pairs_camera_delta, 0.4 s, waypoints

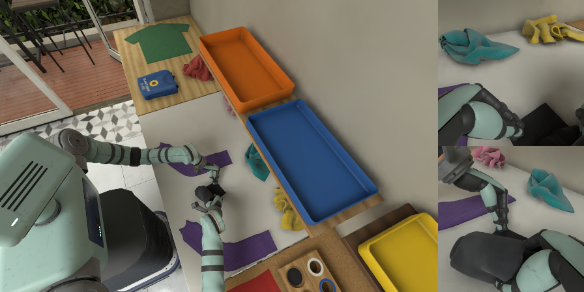R -46 242 888, -49 20 85, 71 -48 52, 11, tips 13 28 104, 17 52 105, 4 53 104. L -18 168 944, 12 92 38, -86 29 -43, 0, tips 12 -37 105, 17 -41 105, 3 -37 105. Base. Camera 1696, 1 -51 -86

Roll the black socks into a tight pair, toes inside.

R: position x=+4 y=-7 z=-1 rotation rx=-10.5 ry=-9.6 rz=-2.2 grip=-2 thumb thumb_x=+0 thumb_y=+1 thumb_z=+0 index index_x=+0 index_y=-1 index_z=+0 middle middle_x=+0 middle_y=-1 middle_z=+0 | L: position x=+0 y=+0 z=+1 rotation rx=-0.1 ry=-0.6 rz=+0.7 grip=+1 thumb thumb_x=+3 thumb_y=-19 thumb_z=-7 index index_x=-1 index_y=+13 index_z=-6 middle middle_x=+1 middle_y=+5 middle_z=-3 | base forward=+0 left=+0 turn_left=+0.0
